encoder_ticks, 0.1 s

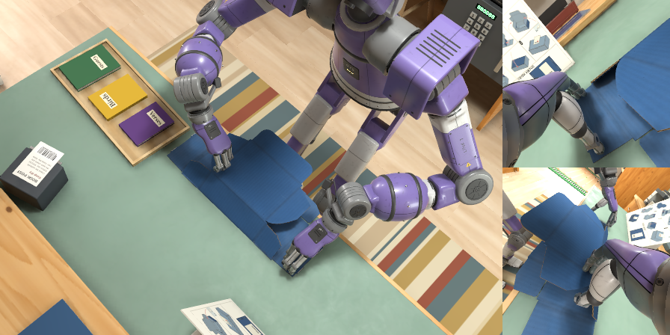R joints 39 40 -26 115 66 -82 -46, 377 -136 806, 0 -7 -100, 10 99 -7, 49, tips 15 14 124, 21 75 125, 4 80 126, -13 80 122. L joints 15 42 -21 123 13 -59 33, 395 204 750, 3 0 -100, -99 14 -3, 96, tips 14 11 123, 20 -99 126, 4 -100 124, -13 -103 122. Torso joints 429. Base. Camera 961 435 2167, -40 -30 -87, -70 71 7
2488,2499,1751,3361,2803,1119,1522,49,15,14,124,21,75,125,4,80,126,-13,80,122,2221,2522,1804,3445,2190,1375,2427,96,14,11,123,20,-99,126,4,-100,124,-13,-103,122,429,0,0,2048

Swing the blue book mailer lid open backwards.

2494,2485,1731,3337,2784,1123,1509,51,15,13,124,21,80,125,4,80,125,-13,81,122,2221,2516,1796,3423,2190,1386,2424,81,15,6,125,21,-101,126,4,-101,126,-13,-103,122,428,0,0,2048
